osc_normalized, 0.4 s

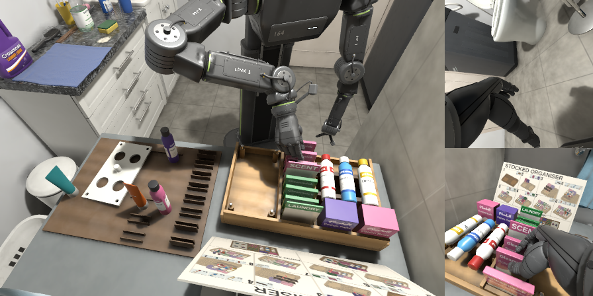R 501 -129 889, 24 41 -88, 88 -48 2, 13, tips 13 22 104, 13 57 105, 5 37 62, -8 34 55, -18 33 49. L 83 319 391, -47 -15 -87, 25 -97 3, 81, tips 13 10 103, 18 -89 104, 3 -90 105, -11 -90 102, -24 -88 86. Base. Camera 853 -417 1428, -62 12 -78, 24 97 -4

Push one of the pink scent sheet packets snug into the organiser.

[-0.007, 0.000, 0.312, 0.000, 0.000, 0.000, 0.69, 0.000, 0.000, 0.000, 0.000, 0.000, 0.000, 0.000, 0.000, 0.000, 0.000, -0.007, 0.007, 0.000, 0.000, 0.000, 0.000, 0.000, 0.000, 0.000, 0.000, 0.000, -1.00, 0.000, 0.000, 0.000, 0.000, 0.000, 0.000, 0.000, 0.000, 0.000, 0.000, 0.000, 0.000, 0.000, 0.000, 0.000, 0.000, 0.000, 0.000]
